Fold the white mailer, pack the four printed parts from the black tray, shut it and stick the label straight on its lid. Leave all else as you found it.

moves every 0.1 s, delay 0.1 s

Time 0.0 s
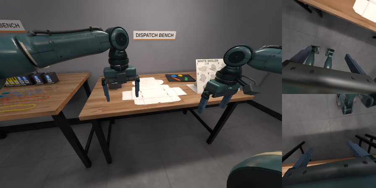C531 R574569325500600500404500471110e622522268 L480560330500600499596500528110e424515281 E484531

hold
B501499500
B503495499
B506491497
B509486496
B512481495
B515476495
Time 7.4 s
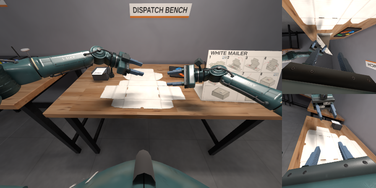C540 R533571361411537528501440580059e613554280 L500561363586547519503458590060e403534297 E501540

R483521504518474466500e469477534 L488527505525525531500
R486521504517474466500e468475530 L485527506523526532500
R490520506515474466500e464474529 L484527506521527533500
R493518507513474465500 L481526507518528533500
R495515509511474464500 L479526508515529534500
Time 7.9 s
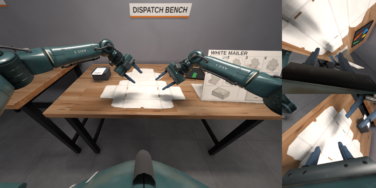C540 R525581364440579509431442544059e595541296 L493575366556582512568446550060e415528302 E501540

R497512511509475462500 L477524509511529536500e537488508
R499508512507478464500 L477521508508527534500e537489507
R500505510505483470500 L480515507505522529500
R500503507503488479500 L486511505503515520500
R500501504501494489500 L494504502501508510500
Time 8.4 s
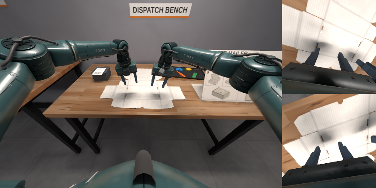C540 R523587369495600508400495503059e571532304 L481587370506599511600494501060e431524305 E501540

L498501500500502503500
hold
hold
hold
hold
R500504503501500500492 L500505503500500500490
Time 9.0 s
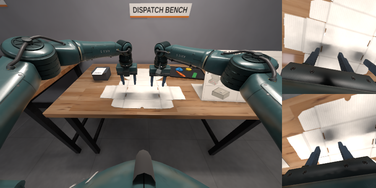C540 R523587369498600508400498502059e569532305 L481587370503599511600497499060e432524305 E501540

R499509507501500500475 L500510506500500500473
R498514511501500501500 L500515510
R498516514502500501469 L500518512500500500469
R498519515 L500521512
R498522513502499500478 L500525511500500500477
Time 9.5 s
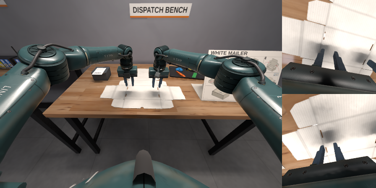C540 R522595376498599511400497501016e564537306 L481596376503599511600497499017e437530307 E501540

R498527509 L499528508
R499529506501500500488 L500530505501500500488
R499525503 L500526502
R500519501 L500519501
R500511500 L500510500
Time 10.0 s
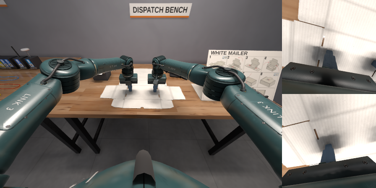C540 R522605378498599512400497501000e560543307 L481607378503599512600497499000e440538309 E501540

R500511499 L500510499
R500511491 L499510491
R499511480 L499510481498500501500
R497512466497500499500 L497510466
R496512456 L497511456
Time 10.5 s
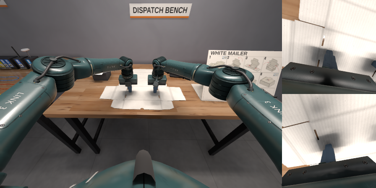C540 R521605371498599514400498502000e568541306 L480606370503599514600497499000e433534308 E501540

R495513451 L496511451496500501500e471483493
R496513450496499499500 L496511450
R496513450 L496511451495500501500
R496513450495500499500 L496512451
R496513449495500499500 L496512450
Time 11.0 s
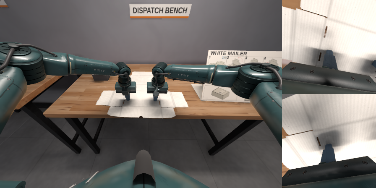C540 R519605349499599513400498501000e581538303 L478606349502599513600498499000e419525303 E501540

R496514451e510496496 L496512449495500501500
R497514457e508498497 L496512456e490493494
R498514465495500498500 L496512465
R499514475 L497512477
hold
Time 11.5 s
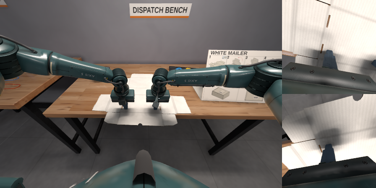C540 R518605336500599512400500502000e585534301 L477606335501599512600499499000e414520300 E501540

L498512490496500502500
hold
hold
hold
R500513472497498500500 L499512471497499500500
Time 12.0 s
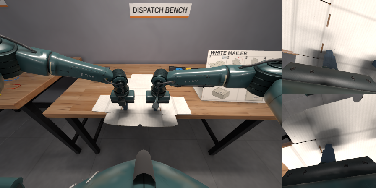C540 R518605335500599512400500502000e585534301 L477606334500599512600500499000e414520300 E501540

R501513453497497500500 L500512450497498500500
R502513441496496499500 L500512436496497501500
R502513444497497499500 L500512441496497501500e499495498
R500498520500501500500 L500499505500500500510
L500499505501500500505
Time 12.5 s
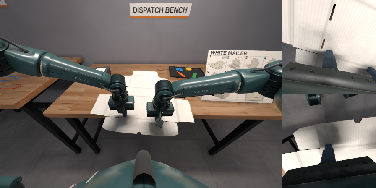C540 R518606321499599511400500498000e589534299 L477606325500599511600500501000e412518299 E501540

hold
hold
hold
R500492503 L500492504
R500485509 L500484510
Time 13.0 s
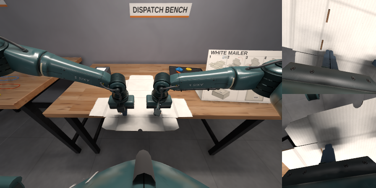C540 R518604327499599511400499499000e588534299 L477605325500599511600500500000e412517298 E501540

R500485523500501500500 L500485524499500500500
R501494536499501500500 L500493538
R501500543498501500500 L500499545498501500500
R501503541498501500500 L500502543498501500500
R501510529 L500509531499501500500
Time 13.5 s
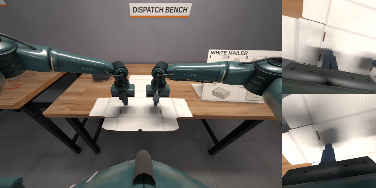C540 R518600346499600508400499501000e582534302 L477601345501600508600499500000e416521301 E501540

R501517516 L499517518
R500517506 L500517508
R500513502 L500513502e504503502
R500509500 L500507500
L500507499
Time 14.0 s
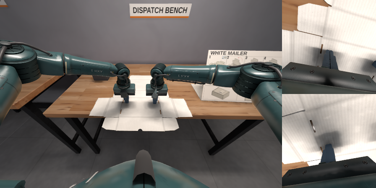C540 R518605350499600509400499501000e580538303 L477606349501600509600500499000e419525304 E501540

R500509496 L500507496
R500509492 L500507491
R500509485 L500507485
R500509479e506499498 L500507479
R500509476e506499498 L500507476
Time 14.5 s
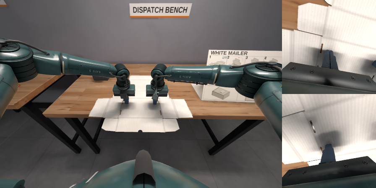C540 R518605346499599511400499501000e582537302 L477606345501600510600499499000e418523302 E501540

R500509476e506500498 L500507477
R500509479e505500498 L500507480
R500509482e503502499 L499507484
L499507489
R500509491
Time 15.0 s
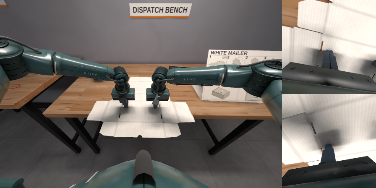C540 R518605339499599511400499501000e585535301 L477606338501599510600499499000e415521301 E501540

hold
hold
hold
R500491486 L498495498496495498500
R500474475498500499500 L497484502493490496500
R498470467501500500500 L497480509493485493500
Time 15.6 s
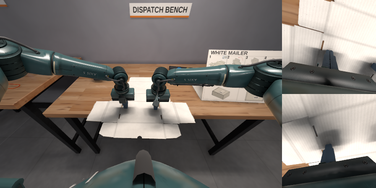C540 R518600334500600509400500501000e586532300 L476603338503600505600497506000e414521300 E501540

R497483457502500500500 L497486510493481493500
R498495451 L498495507493468495500
R497499449502501500500 L499498503494453498500e503493499
R496500450503501500500e500491498 L500500500495446500500
R494501451503500499500e492489501 L500500500495444500500
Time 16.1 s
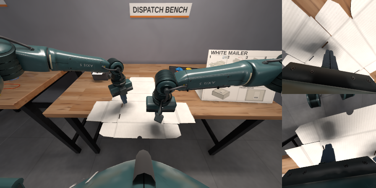C540 R516596307500599514400500502000e590528297 L476600341509600499568495573000e414520299 E501540

R488503454505500497500e476490508 L500501499495444499500
R482507459508500495500 L500500500495444500500
R480512469511499495500 L500500500495444500500
R483518481511499495500 L500500500495444500500e502496499
R488522493510500496500 L500501500495443500500
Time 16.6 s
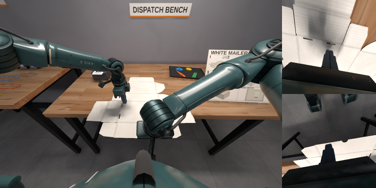C540 R508602290508595530400508502000e570524303 L476599341509600499474503596000e416515299 E501540

R492523501508500497500 L500501500495443500500e500500500
R496523505507499498500 L500500500495444500500
R497521506507499498500 L503500499495447499500e500501501
R498518506505499498500 L516500498493460497500
R498513505504499499500 L530502496490475495500e512514509
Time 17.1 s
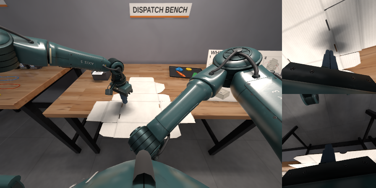C540 R506613293512591541401512502000e558530306 L480600340512599497410512542000e417516299 E501540

R499507503 L537503495489484494500e518516511
L537503495490486493500e518515510
R500500500 L530508496490486492500e513515508
L522515497490486492500
L514523499490486493500
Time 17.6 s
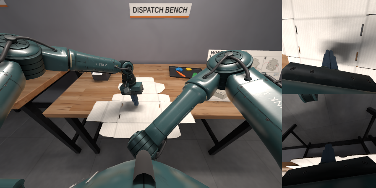C540 R506614293512590542401512502000e556531306 L495604338527595483405529513000e425524304 E501540

R499499500 L508525500491487493500
R498492503502500500500 L504518500494492496500
R498485508503500501500 L503518499497497499500
R499476512503500503500
R499469516503500505500
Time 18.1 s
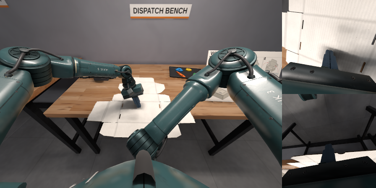C540 R505606295509589545400510502000e558528306 L496606340534592480406535501000e424529306 E501540

R500466523503500507500
R500469528502500508500
R501474533503500509500 L503518498499501500500
R502480536504501509500
R503490539505501510500
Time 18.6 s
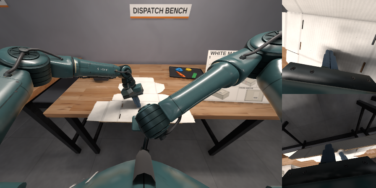C540 R505593307498587549400496502000e574520302 L496606340534592480406535501000e424529306 E501540

R503499541505501512500
R503510540505500513500
R503516533504500512500
R502510511499500506500
R502500487494500499500
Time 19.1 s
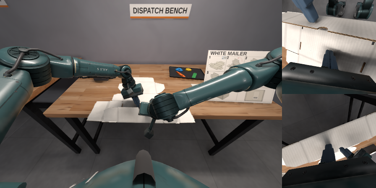C540 R506595322482582554403478502000e587527299 L496606339534592480406535501000e424529306 E501540

R502495469489499494500
R504497462486498492500
R510501464484498492500
R517506470483498493500e506493495
R531509480485498496500e528501487
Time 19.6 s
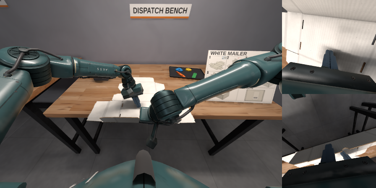C540 R510594304492594533401490502000e586522299 L496606339534592480406535501000e424529306 E501540

R543510490488498500500e548509476
R550510496491499503500e560514466
R549510499493500504500e559515459
R542508501495500503500e546513461
R532507501496500503500e533510467
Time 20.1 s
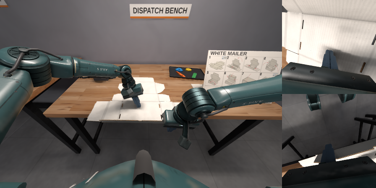C540 R533599301488597519401487502000e612528282 L496606340534592480406535501000e424529306 E501540

R517504502
R506502501
hold
hold
hold
hold
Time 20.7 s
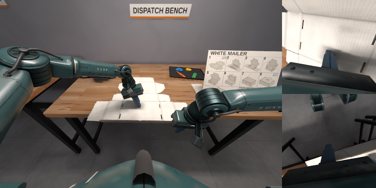C540 R537600301486597518401486502000e617530277 L496606339534592480406535501000e424529306 E501540

R501501503
R501502504
R501502504
hold
hold
R501502505500500500500
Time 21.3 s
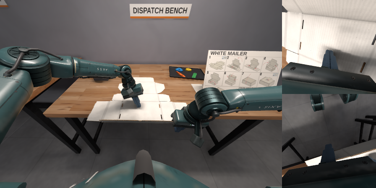C540 R538600302486597518401486502000e617530277 L496606339534592480406535501000e424529306 E501540

R503503517505500502500 L503516498
R505504530508501505500 L503515498
R504500536504501508500
R499495537498500511500
R490493535494498512500
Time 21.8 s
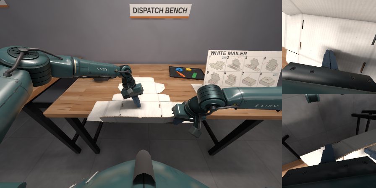C540 R538599315476594523403475502000e619533274 L496606339534592480406535501000e424529305 E501540

R482493531491497513500
R473495525490497512500
R467498518490497510500e479502525
R464502507491496506500e476501526
R463505498491496503500e475503525
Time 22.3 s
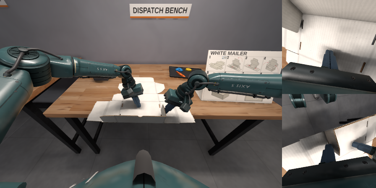C540 R524596326459591506409459502000e610534285 L496606339534592480406535501000e424529305 E501540

R466509489491496501500e476504522
R469511484492497500500e477502519
R472511488500500494500
R473509496508502487500
R475507500513503482500
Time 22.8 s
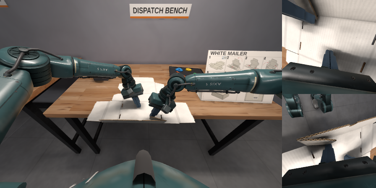C540 R508601320466594500406466501000e595532296 L496606339534592480406534501000e424529306 E501540

R477505501514504479500
R480502500515503478500
R484500500515503480500
R491500501510502487500
hold
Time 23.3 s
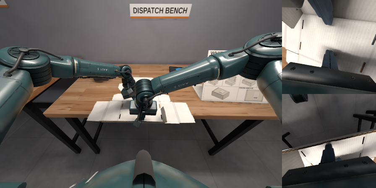C540 R498602319500597525400499502000e568520303 L497606339534592480406535501000e424529306 E501540

hold
hold
hold
hold
hold
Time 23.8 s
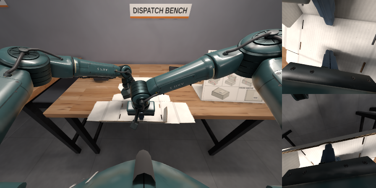C540 R498602319500597525400500502000e567520303 L496606339534592480406535501000e424529306 E501540

R500501500
hold
hold
R501502501
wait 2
R500501501 L501493499500501499509
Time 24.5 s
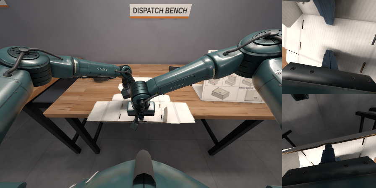C540 R498602318500597525400500502000e567520303 L496606339534592480406535501000e424529306 E501540

L496473499501501498516
R500501499 L482462503505500493500
R499500498 L465464506509498489511
R499501499 L455473509511498486500
R499501499 L453478509512498485506
